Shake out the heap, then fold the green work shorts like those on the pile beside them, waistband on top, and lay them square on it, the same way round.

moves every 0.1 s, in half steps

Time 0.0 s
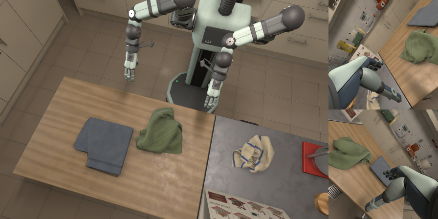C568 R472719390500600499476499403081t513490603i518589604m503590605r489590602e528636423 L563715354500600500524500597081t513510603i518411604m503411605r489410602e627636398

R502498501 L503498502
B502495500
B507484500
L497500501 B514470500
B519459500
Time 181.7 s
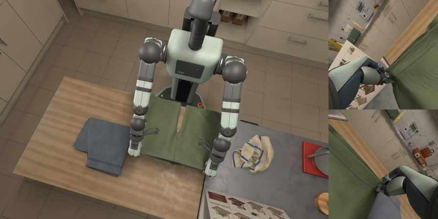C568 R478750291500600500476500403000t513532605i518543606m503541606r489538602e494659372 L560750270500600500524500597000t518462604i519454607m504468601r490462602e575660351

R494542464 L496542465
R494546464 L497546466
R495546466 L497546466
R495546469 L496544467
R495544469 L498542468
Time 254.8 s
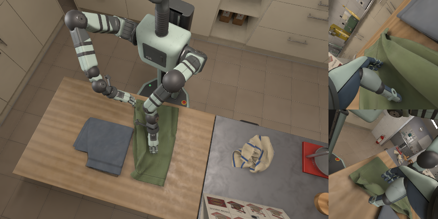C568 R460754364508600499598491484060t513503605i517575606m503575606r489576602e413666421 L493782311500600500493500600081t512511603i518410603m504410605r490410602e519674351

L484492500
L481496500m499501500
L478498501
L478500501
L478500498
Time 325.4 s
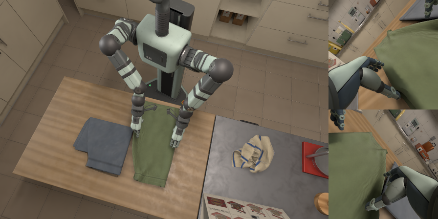C568 R477768328504600498476499403058t513491603i513586605m505537563r491534555e450673395 L524770316492600502524500597079t512506605i518415605m503415605r489415602e562659355

R498500499 L500500500500498500500
hold
hold
hold
hold
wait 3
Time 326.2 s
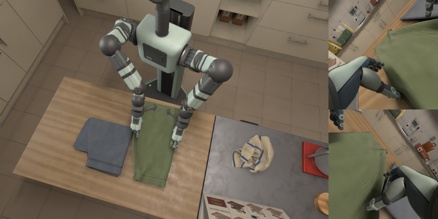C568 R477768328504600498476499403058t513491603i513586605m505537563r491534555e450674394 L524770316492600502524500597079t512506605i518415605m503415605r489415602e562659355

hold
Ri501502499m500501511r500499505
Rt500499500i503503499m499510528r500502524
Ri504503499m498535539r498526544
Rt500499500i504504499m499546530r497550541
Rm500542514r498549522
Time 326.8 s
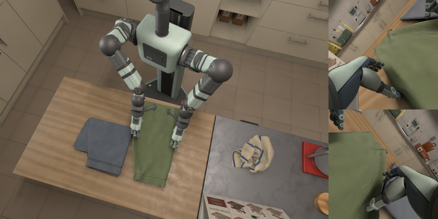C568 R477768328504600498476499403077t513490603i517586605m503573605r489566603e450674394 L524770316492600502524500597079t512506605i518415605m503415605r489415602e562659355

Rm500524502r501531504
Rr501515498
Ri500499500m499500500r500506499
R498508503t500503501i500497501m500497500r500500499 L498506503
R499522502501500498500t500505502m500498501e485526486 L492518505
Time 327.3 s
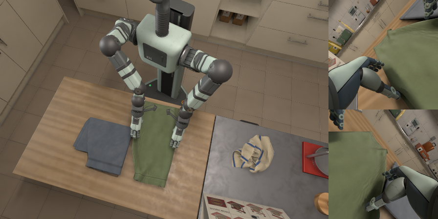C568 R477770328505600498476500403081t513492604i518584606m503586605r490586602e449676393 L523772316492600502524500597079t512506605i518415605m503415605r489415602e561661353

R501530503t500520504i500491502m500494501e481536481 L490524505500502500500
R498532503t500501500i500500499m500499500 L490528505
R501532503t500505501i500501500m500499500 L490526505
R501532503t500514501i500497501m500497500 L491526506
R501522503t500496499i500505499m500501500 L494518506
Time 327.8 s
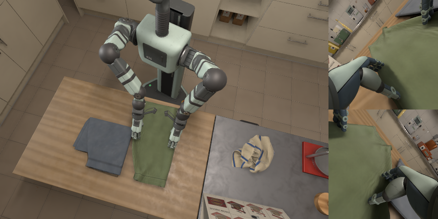C568 R477779328505600499476500403062t513506607i518579607m503582606r490585602e448682390 L521779317492600502524500597079t512506605i518415605m503415605r489415602e557665349

hold
L498500503
Ri500502499
hold
hold
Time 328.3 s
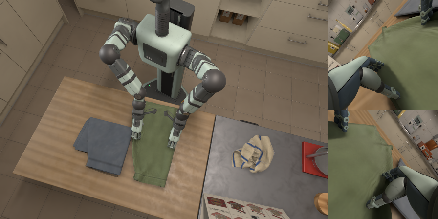C568 R477779328505600499476500403076t513495605i518582606m503585606r490585602e448682390 L521779317492600502525500597079t512506605i518415605m503415605r489415602e557666348

R498500503
R498502503e492510498 L499502502
R501504503e489516495 L499504502
R501506503e489514495 L499504502m500501500
R499506502e489514495 L501506503
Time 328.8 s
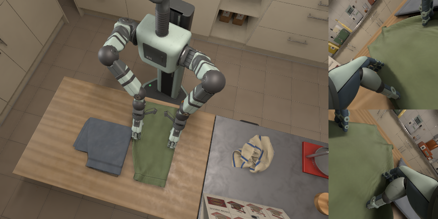C568 R477780328505600499476500403076t513494605i517581607m503585606r490585602e447685389 L521780317492600502524500597078t512506605i518415605m503415605r489415602e556667347

R499506502 L501508503
R499506502 L499506502
R499506502 L499506502
R501506503 L499506502m501500500
R501506503 L499506502
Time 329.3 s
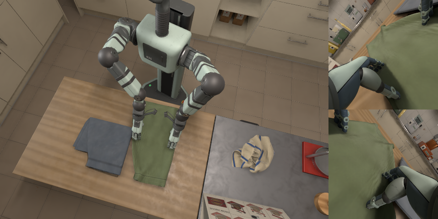C568 R477782328505600498476500403076t513494605i517581607m503585606r490585602e446687388 L521782317492600502525500597078t512506605i518415605m503416605r490415602e556669346

R499506502 L501506503
R499498502i500505498 L499498502
Ri500505498m501500500
Ri500506497 Lm500500501
Ri500504498m501500499
Ri500504498
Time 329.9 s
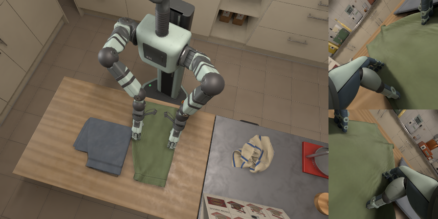C568 R477782328505600499476500403077t513494605i517583606m504584605r490585602e446686389 L521782317492600502524500597078t512506605i518415605m503416606r490415602e556669346

Ri500503499
R501500503i500502499
R500502504497500501500 L500502504497500501500
R500504504496500500500 L500502504495500501500m500499500
Ri501503498m500500501
Ri501504498 L499502502
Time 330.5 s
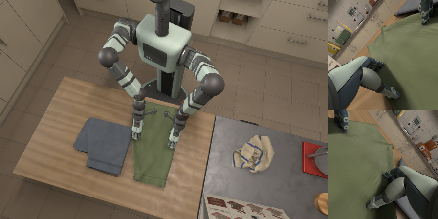C568 R477782328505600497476498403076t513494604i517582606m504585605r490585602e446687388 L521782317491600499525503597078t512506605i518415605m503416606r490415602e556669345

R501504503i501504497m499500501 L499504502
Rt500502500i500505498m499498500r500498500 Lt500499500i500501500m500501500r500501500
R499504502500500500500t500503500i500499499m500496500r500496500 Lt500497500i500502500m500499499r500504500
R499506502t500508501i500495501m500497500r500495500 Lt501481503i499510502m500505500r500505500
Rt501526501i500485502m500492500r500495500 Lt502462500i499520502m500511500r500505500
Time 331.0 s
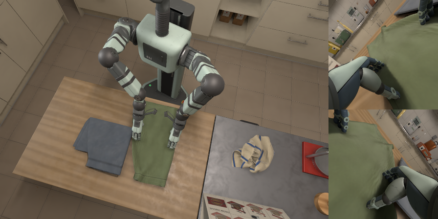C568 R477783328505600496476498403076t512495604i518583605m503584605r490582602e446687388 L521782317491600499525503597074t512504605i518418606m503416605r490417602e556670345

Rt502541497i499477501m500487500r500496500 L499504502t503451493i499527500m500515500r500504500
Rt503548491i499474499m500484500r500496500 Lt503457490i500522498m500513499r500503500
Rt504540486i499478496m500485498r500495500 L500506500t503466483i500526491m500519497r500504500
Rt503528485i500475492m500477496r500492500 Lt502477485i500525490m500526495r500507500
R500504504t501513492i500481493m500482497r500492500 Lt501488492i500521492m500518497r500507500
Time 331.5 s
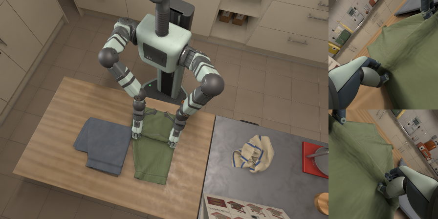C568 R477783327505600496476497403009t514540599i517558605m503564604r490574602e446687388 L520783317491600499524503597005t515459599i518442605m503439604r490425602e556670345

Rt500502499i500489497m500490499r500495500 Lt500498498i500512496m500508499
Rt499484505i500504500m500504501r500499500 Lt498517505i500497500m500495501
Rt499471505i500514501m500511501r500502500 Lt497530506i500487501m500488502r499500500
Rt499470504i501516501m500513501 Lt497531505i500484501m500486502
Rt499474501i501515500m500512501 Lt498524501i499485500m500487501
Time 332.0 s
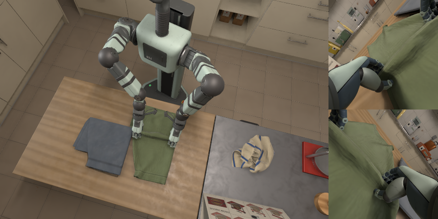C568 R477783328505600496476497403035t513518604i517566605m503566604r490571602e446687388 L520782317491600499525503597036t513483605i518434606m503435605r489429602e556670345

Rt499480500i501511500m500509501 Lt499517499i499490499m501490500
Rt499485499i500507500 Lt500512499i500498500m501493500
Rt499498501i500499501m500501501r500498500 Lt500499500i500502500m500499500r501502500
Rt500504500i500495500m500496500r500496500 L501504503i500506500m500504500r501503500
Rm500495500 Lt500494500i500505500
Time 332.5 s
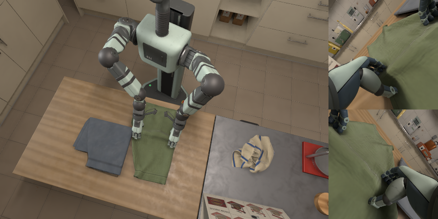C568 R477782328505600496476498403058t512502604i518573605m503572605r490570602e446687388 L521783317491600500525503597056t512496604i517428605m504428605r490430602e556670345

Rt500505500i500495500 Lt500494500i500505500m500505500r500502500
Rt500506500i500496500 L499504502t500494500
Rt500507500 Lt500498500i500501500m500500501r500501500
R498506503 Lt501484499i500507499m500503500r500504500
Rt501509500i499495500m500498500r500498500 Lt502471495i500515498m500508499r500504500
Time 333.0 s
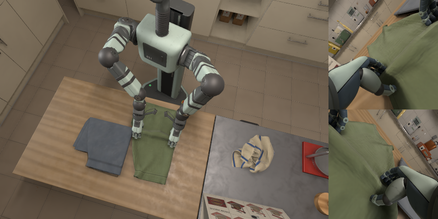C568 R477783328505600496476498403048t513507604i518568605m503569605r490567602e446687388 L521783317491600500525503597042t513488604i517436605m504432605r490434602e556670345

Rt502524497i499486498m500493499r500495500 Lt503464491i500519496m500511498r500505500
Rt503536491i499480496m500489498r500495500 Lt502477494m500510499r500506500
Rt503535489i500480495m500487498r500494500 Lt500492498i500507499m500507500r500506500
R501504503t501520493i500487497m500489499r500492500 Lt499502501i500502500m500503500r500503500
Rt500504499i500493499r500491500 L501504505t499511504i500495502m500498501r500498500
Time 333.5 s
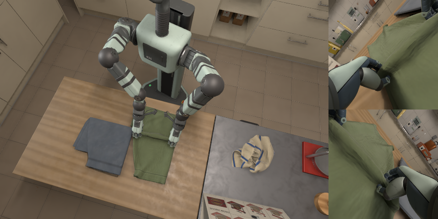C568 R477783328505600496476497403008t515534600i518552603m503557604r490559602e446687388 L520783317491600499525503597011t514468601i517447604m504441604r490441602e556670345

R500504504500500500500t499499501i500496500m500495500r500491500 Lt499517504i500490502m500495501r500495500
Rt499498501m500496500r500492500 Lt499517503i500489501
Rt499497502i500498501m500497501r500493500 Lt499515502i500491501m499495502r499496500
R500506504t499496502i500499501r500498499 Lt499512501i500494500r499497500
Rr500497499 Lt499511501m499496502
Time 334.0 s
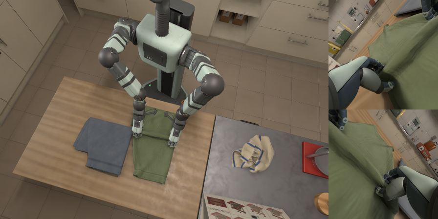C568 R477783328505600496476497403011t514528603i518551605m503554605r489554603e446687388 L520783317491600499524503597036t513485604i517434605m503438605r489435602e556670345

Rt499498501 Lt499502500i500501500m500500501r500502500
Rt499496501i500502500m500501500r500499500 L501504503t500497500i500504500m500502500r500504500
Rt499493501i500506500m500504500r500504500 Lt500495500i500505500
Rt499491501i500509500m500506500r500507500 Lt500499500i501500500m500501500r500503500
Rt499491501i500509501m500506501r500507500 Lt501487498i500506499m500504499r500505500
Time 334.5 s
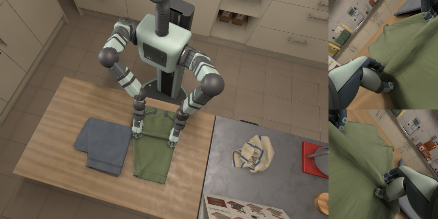C568 R477783328505600496476497403020t513524603i518556604m503557604r489558602e446687388 L521782317491600499525503597034t513484605i518437605m503439605r489439602e556670345

R498506503t499491501i500508501m500505501r500506500 Lt502476493i500512497m500508498
Rt499497501i500501501m500501501r500499500 Lt503466487i499519495m500511497
Rt500502500i500499500r500495500 Lt504466482i499520493m501513496r500504500
R500504504t501514497i500492499m500497500r500494500 Lt502478489i499515495m501511497r500504500
Rt502524492i500487496m500494498 L500506504t501485493i500514496m500509498r500505500
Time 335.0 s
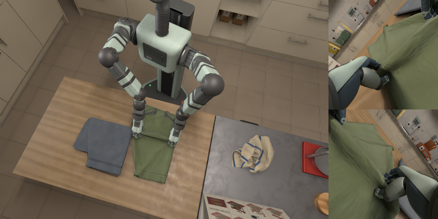C568 R477783328505600496476497403016t514528603i517555605m503558604r489557603e446687388 L520783317491600499525503597005t514463600i517446604m504446604r489445602e556670345

Rt503531486i499482494m501491497r500497499 L501506503t502484492i500515495m500509498
Rt504530482i499481492m501489496r500496499 L501504503t502481491i500516495m500510498r500505500
R498506503t504527484 Lt502483492i500515495
Rt503524486i500483493m500491497r500495500 Lt501486494i500513496m500508498r500505500
Rt504526484i501481492m500490497 Lt501483492i500515495m501509497
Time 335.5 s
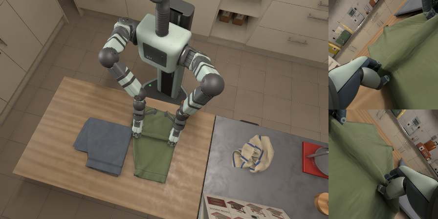C568 R477783328505600496476497403004t512536601i515552604m504554603r489554603e446687388 L520782317491600499525503597005t515465601i517447604m503449605r489449603e556670345

Rt505529482i502479491m500489497r500496500 Lt502477488i499518493m501511496r501504499
Rt506530481i503478491r500496499 L501504505t503473484i499521491m501512495r501504499
Rt506530480m500489496r500496499 Lt504470481i500523490m500513494
Rt506531480i503476490m500488496r501495499 Lt504469480i499524489m500514494r500504499
Rt506531479i501476489m500488495 Lt503469479
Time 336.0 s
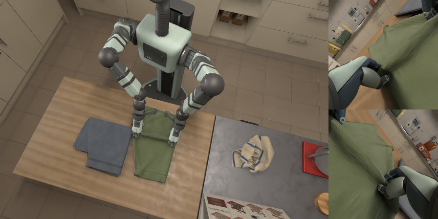C568 R477783328505600496476497403003t513536601i515552605m503552604r489552603e446687388 L520782317491600499525503597003t515464601i517448605m502450605r489451603e556670345

Lt504468479i500525488m502514494r500504499
Rt506532478i501475488m501488495r500495499 Lm502515493
R500506504
Rr501492497 Lt504468478r500504499
Rr501492497 Li500526488
hold
Lr502508497
R500502504 L501504503
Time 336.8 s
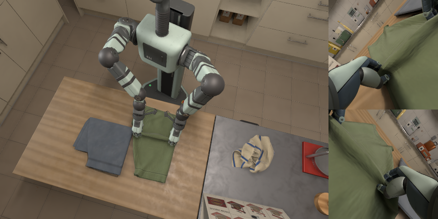C568 R477783328504600496476497403003t514536602i517552605m504551604r490549602e446687388 L521782317491600499525503597003t515464602i517448605m504450605r489453603e556670345

R501488503 L501488503t504467478m500515493
R502470501 L502470501i499526487
R502456501 L502458501m499515493
R502452501m500489495r500494498 L502454501i499527487r500505498
R500452500 L503454499
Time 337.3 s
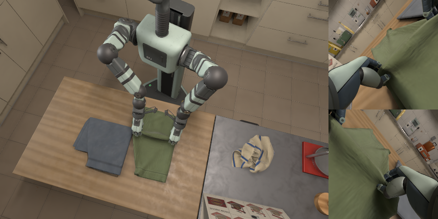C568 R478775327505600496476498403002t514536602i517552605m504550604r490548602e446681391 L521774317491600500525503597002t516464602i518447606m501452605r490457601e558663351

R501454498i499475488 L503456499m503514493
R501456498t505533477m500489495r501494498 L501456498t503467477i499528486r501504498
R501456498 L501454498
R501456498 L503456499m504514493
R501456498i499474488 L503456499500498500500
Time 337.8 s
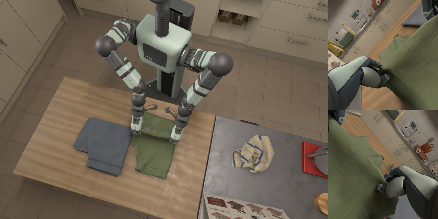C568 R478763326505600496476498403002t515536602i517552605m503550604r490546602e446674395 L522763316491600500524503597001t516464602i517447606m501453605r490458601e562655361

R501454498m501489495r501494498 L501456498
R500458500500502500500t505534477 L501458498
R501474503i499474487 L500474500
R501490503m500489495 L499490502
Rr500494497 L499498502
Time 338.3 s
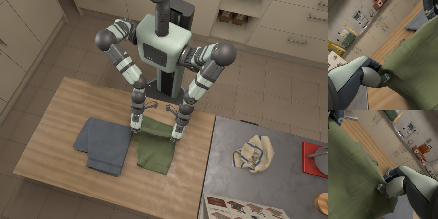C568 R479754326505600496475498403002t515536602i517552605m504549604r490545602e446670397 L522755315491600500524502597001t517464602i517447606m504453606r490458601e564650367

Rm500488494
Rt505535476
hold
hold
Ri499473487
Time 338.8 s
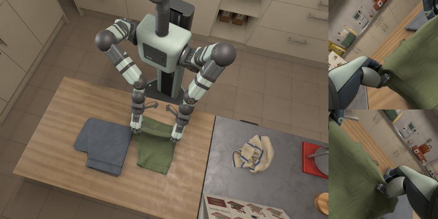C568 R479755326505600496475498403002t515536602i517552605m504549604r489545602e446670397 L522755315491600500524502597001t517464602i517447606m504453606r490458601e564650367

Le511506493
Le537520485
Le557532476
L501498503e561540474
Le557546472
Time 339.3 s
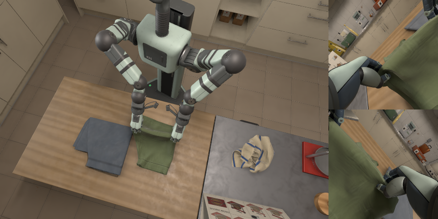C568 R479755326505600496475498403002t515536602i517552606m504549604r489544602e447670397 L523755315491600499524503597001t517464602i517447606m504453606r490458601e575656363

L498500503e553550471
Ri499473486 Le547552472
Le543556475
Le538556476
L500498504e531554477
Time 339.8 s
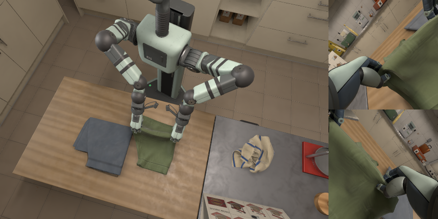C568 R479755326505600496475498403002t515535602i518552606m504549604r489544602e446670397 L522755315491600499523503597001t517464602i517447606m504453606r490458601e588671357

Le525554478
L498500503e521554477
Le517550480
R499490502497500501500 L499490502e513538487
R497472501495500501500 L499470502496500500500
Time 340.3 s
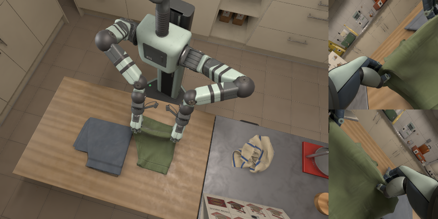C568 R479753325504600495476497403002t515535602i518552606m504549604r489544602e446670398 L522753314491600499523503597001t517464602i517447606m504453606r490458601e593684352

R497454501492500502500 L499454502493500500500
R497446501492500502500 L497446501492500502500
R498446499495500501500 L498446499493500503500
R499450497495502501500e499486513 L499448497493500503500
R498450496492502502500 L498448496492500502500
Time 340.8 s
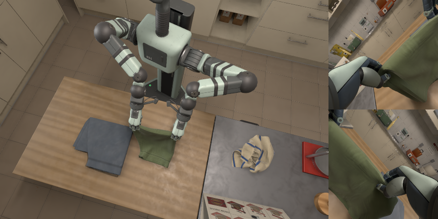C568 R478740324503599489475490404002t515536602i518552606m504549604r489544602e446664402 L522739313489599492523511597001t517464602i517447606m504453606r490458601e595681355

R495450497492500502500 L496450495493500500500
R493450496492500502500 L493450496493498500500
R490452494492500502500 L490450494492498502500
R487454490493500503500 L488454488492500502500
R487456487495500501500 L488456486492500502500
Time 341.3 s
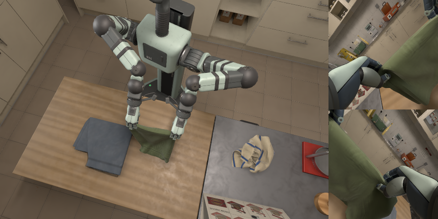C568 R476727321500598482476482405002t515536602i518552606m504549604r489544602e446659407 L520727310487598485523518596001t517464602i518447606m504453606r490458601e594676358

R486456484493500500500 L486454484492498502500
R485456486492502502500 L485456486493498500500
R485454486492502502500 L483456485493500500500
R485454486492500502500 L485454486493500503500
R482458487492500502500 L485456486493500503500
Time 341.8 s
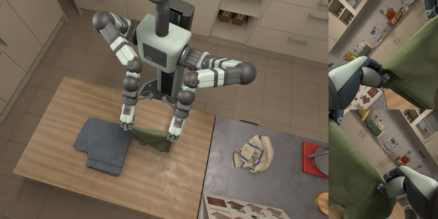C568 R472715316499597475475475406002t515536602i518552606m504549604r489544602e446657410 L516715305486597479522524595001t517463602i518447606m504453606r490458601e590670359

R479462488492500502500 L481460486492500502500e482488496
R473468486493500500500 L473468486492498502500
R464478485495502501500 L466478486493498500500
R458488488495502501500 L459486487495500501500
R452492490495500501500 L453492488495500501500t502467477
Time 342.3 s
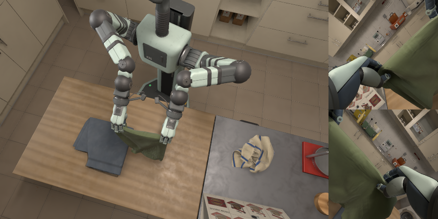C568 R463709311497595470475470408002t515536602i518552606m504549604r489544602e443656411 L507709300485595473521530593001t517463602i518447606m504453606r490458601e583665358

R451496489 L451494489495498501500
R449496488495500501500 L451496489495498501500
R448496489 L449496488495500501500
R450496490495500501500 L450496486495500501500
R451496489495500501500 L452496487495500501500
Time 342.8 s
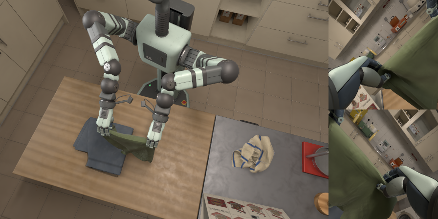C568 R449708307496594466476466409002t515536602i518552606m504549604r489544602e436658412 L493708296484594469520534592001t517463602i518447606m504452606r490458601e569661355

R449498488495502501500 L451494489495500501500
R449498488 L451494489495498501500
R448496489495500501500 L451496489496498502500
R448496489495500501500 L449496488495500501500
R448496489495500501500e473520495 L451496489495500501500
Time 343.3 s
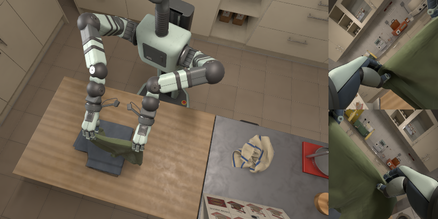C568 R434708303495592462476462411002t515536602i518552606m504549605r489544602e429661412 L478708292483592465520538590001t517463602i518447606m504452606r490458601e554659354

R451496489495500501500e474522493 L452494487495500501500
R451496489495500501500 L452494487495500501500
R451496489495500501500 L452496487495498501500
R451496489495502501500 L452496487495498501500
R451496489495502501500 L452496487495500501500
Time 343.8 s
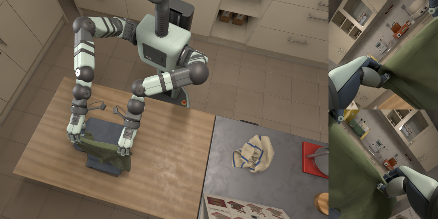C568 R420708299494590458476458413002t515536602i518552606m504549605r489544602e423666411 L464707288483590461518542589001t517463602i518447606m504452606r490458601e540661353

R451496489 L453496488495500501500
R451496489496500500500 L453496488495500501500
R451496489495500501500 L452494487493500503500
R451498489495500501500 L452494487
R451496489495500501500 L453496488495498501500
